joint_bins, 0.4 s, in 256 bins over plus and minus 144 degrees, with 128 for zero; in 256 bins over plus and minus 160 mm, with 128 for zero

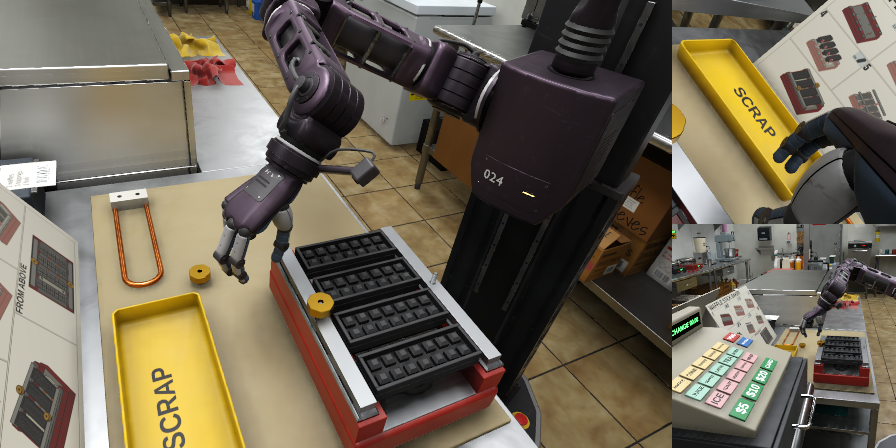R joints 117 39 -114 108 72 -67 78, 543 -113 114, 0 0 -100, 100 -7 0, 38, tips 12 14 104, 20 65 105, 5 65 105, -8 34 56, -18 33 50. Torso joints 537. Base. Camera 797 207 484, -62 -51 -60, -70 71 11

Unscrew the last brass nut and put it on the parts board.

137 111 118 121 141 122 153 121 128 128 128 128 128 128 128 128 128 128 128 128 128 128 128 129 128 128 128
